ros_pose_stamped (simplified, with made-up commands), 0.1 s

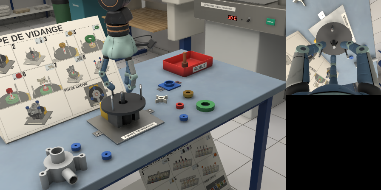R 478 276 125, 0 1 -100, -49 87 0, 44, tips 0 -30 146, 26 15 146, -25 15 147. Base. Camera -247 751 514, 72 -54 -44, -62 -78 -5
pose: {position: {x: 0.4779, y: 0.2761, z: 0.1255}, orientation: {x: -0.252, y: 0.968, z: 0.002, w: 0.003}}
gripper: {position: 0.0436}
thumb: {thumb_x: 0.0000, thumb_y: -0.0303, thumb_z: 0.1464}
index: {index_x: 0.0256, index_y: 0.0151, index_z: 0.1465}
middle: {middle_x: -0.0255, middle_y: 0.0148, middle_z: 0.1467}
base: {forward: 0.0000, left: 0.0000, turn_left: 0.000}

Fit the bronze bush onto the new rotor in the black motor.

pose: {position: {x: 0.4764, y: 0.2455, z: 0.1402}, orientation: {x: -0.254, y: 0.967, z: 0.003, w: 0.000}}
gripper: {position: 0.0455}
thumb: {thumb_x: 0.0000, thumb_y: -0.0310, thumb_z: 0.1464}
index: {index_x: 0.0268, index_y: 0.0157, index_z: 0.1465}
middle: {middle_x: -0.0267, middle_y: 0.0156, middle_z: 0.1467}
